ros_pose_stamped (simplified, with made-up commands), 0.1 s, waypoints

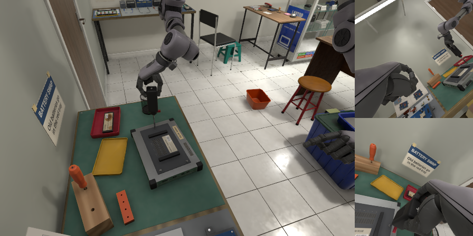R 157 -425 238, 3 0 -100, -10 -100 -1, 36, tips 15 17 124, 22 67 125, 5 68 125, -12 43 56, -28 40 50. L 533 37 243, 0 -68 -73, 0 73 -68, 0, tips 33 -78 95, 26 -110 121, 5 -40 64, -11 -38 59, -27 -36 55. Base. Camera 827 -393 688, -75 9 -66, 12 99 0
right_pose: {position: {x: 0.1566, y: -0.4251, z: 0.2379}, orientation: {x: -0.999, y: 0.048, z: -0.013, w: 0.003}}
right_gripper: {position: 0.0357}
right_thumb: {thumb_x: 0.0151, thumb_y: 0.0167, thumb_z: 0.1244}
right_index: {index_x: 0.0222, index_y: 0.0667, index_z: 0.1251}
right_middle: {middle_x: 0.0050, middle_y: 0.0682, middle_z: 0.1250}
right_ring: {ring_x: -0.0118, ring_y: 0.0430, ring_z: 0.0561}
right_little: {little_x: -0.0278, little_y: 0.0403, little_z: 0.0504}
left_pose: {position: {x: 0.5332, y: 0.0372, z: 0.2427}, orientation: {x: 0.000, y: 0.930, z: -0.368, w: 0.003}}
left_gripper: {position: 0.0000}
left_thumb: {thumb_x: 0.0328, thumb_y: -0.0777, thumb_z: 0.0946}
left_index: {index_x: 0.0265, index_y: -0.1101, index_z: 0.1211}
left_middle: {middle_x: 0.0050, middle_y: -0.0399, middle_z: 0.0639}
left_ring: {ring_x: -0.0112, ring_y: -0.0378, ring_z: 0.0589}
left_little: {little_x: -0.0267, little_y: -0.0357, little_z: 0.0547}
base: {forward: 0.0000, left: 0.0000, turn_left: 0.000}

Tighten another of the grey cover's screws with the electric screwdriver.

right_pose: {position: {x: 0.1580, y: -0.4252, z: 0.2414}, orientation: {x: -1.000, y: -0.016, z: -0.012, w: 0.003}}
right_gripper: {position: 0.0201}
right_thumb: {thumb_x: 0.0296, thumb_y: 0.0636, thumb_z: 0.1057}
right_index: {index_x: 0.0202, index_y: 0.0466, index_z: 0.1180}
right_middle: {middle_x: 0.0050, middle_y: 0.0477, middle_z: 0.1166}
right_ring: {ring_x: -0.0116, ring_y: 0.0426, ring_z: 0.0560}
right_little: {little_x: -0.0275, little_y: 0.0399, little_z: 0.0508}
left_pose: {position: {x: 0.5334, y: 0.0363, z: 0.2427}, orientation: {x: 0.000, y: 0.931, z: -0.366, w: 0.000}}
left_thumb: {thumb_x: 0.0328, thumb_y: -0.0778, thumb_z: 0.0945}
left_index: {index_x: 0.0266, index_y: -0.1107, index_z: 0.1213}
left_middle: {middle_x: 0.0050, middle_y: -0.0395, middle_z: 0.0644}
left_ring: {ring_x: -0.0109, ring_y: -0.0364, ring_z: 0.0598}
base: {forward: 0.0006, left: 0.0002, turn_left: 0.000}
